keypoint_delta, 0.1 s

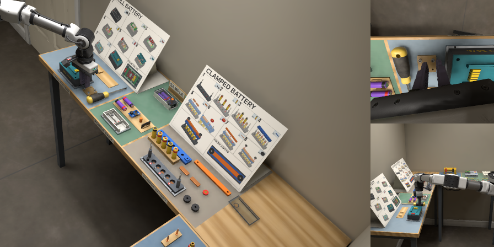R -256 1062 1278, -1 100 0, -80 -1 59, 18. Base. Camera 1111, 12 69 72, 99 -17 0

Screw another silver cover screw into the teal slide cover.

R499509501501500500501500500 B500500500
